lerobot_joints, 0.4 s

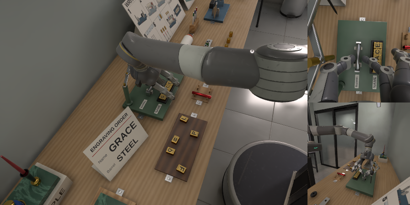R joints -58 79 -68 70 27 80 149, 702 192 912, 9 -36 -93, -99 -16 -3, 18, tips 0 -22 177, 30 100 173, 0 19 178, -30 101 174. Torso joints 821. Camera 307 703 1597, 38 -49 -78, -84 -54 -6
{"j1.pos": -57.9, "j2.pos": 79.2, "j3.pos": -68.4, "j4.pos": 69.9, "j5.pos": 26.9, "j6.pos": 79.6, "j7.pos": 148.5, "grip.pos": 12, "thumb_x.pos": 0.0, "thumb_y.pos": -22.4, "thumb_z.pos": 176.6, "index_x.pos": 30.3, "index_y.pos": 99.9, "index_z.pos": 173.2, "middle_x.pos": 0.0, "middle_y.pos": 18.9, "middle_z.pos": 178.0, "ring_x.pos": -30.3, "ring_y.pos": 100.6, "ring_z.pos": 173.8, "t1.pos": 821.3}

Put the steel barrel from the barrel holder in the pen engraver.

{"j1.pos": -66.2, "j2.pos": 70.0, "j3.pos": -68.5, "j4.pos": 88.0, "j5.pos": 30.7, "j6.pos": 73.5, "j7.pos": 143.3, "grip.pos": 12, "thumb_x.pos": 0.0, "thumb_y.pos": -22.4, "thumb_z.pos": 175.6, "index_x.pos": 30.3, "index_y.pos": 122.0, "index_z.pos": 158.8, "middle_x.pos": 0.0, "middle_y.pos": 19.9, "middle_z.pos": 178.0, "ring_x.pos": -30.3, "ring_y.pos": 122.4, "ring_z.pos": 158.4, "t1.pos": 821.3}
